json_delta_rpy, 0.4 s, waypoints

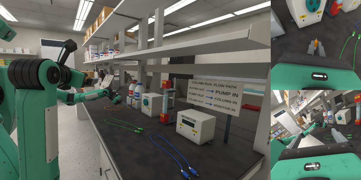R 407 -280 1260, 52 85 -7, 80 -51 -31, 110. L 779 99 971, 64 -49 -59, -61 -80 0, 13. Base. Camera 358 -808 1293, 47 86 -18, 88 -48 2

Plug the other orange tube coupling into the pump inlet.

{"right": {"position": {"x": 0.2, "y": -0.5, "z": -0.2}}, "left": {"position": {"x": 29.9, "y": -15.7, "z": -5.3}, "rotation": {"roll": -0.1, "pitch": -0.1, "yaw": 26.2}, "grip": 0.00}}
